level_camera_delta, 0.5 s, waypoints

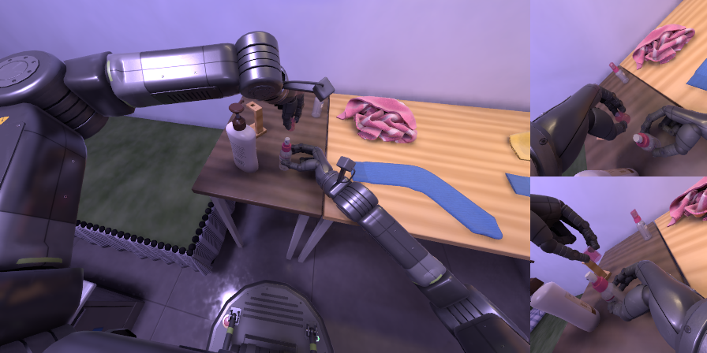R 59 407 363, -88 26 38, 40 -1 92, 29, tips 15 22 124, 26 66 126, 6 66 125, -10 43 56, -22 42 51. L 61 309 401, 8 99 10, -45 12 -89, 15, tips 15 -32 124, 24 -61 126, 6 -62 125, -10 -43 56, -22 -42 51. Base. Camera 459, -2 81 58, 100 3 0

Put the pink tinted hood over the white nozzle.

R500502500500500500485t499532489i496480493m500487495r500500500l501500500 L486490461490523509486t501490497i499505498m500505498r500500500l501501500 B500500500
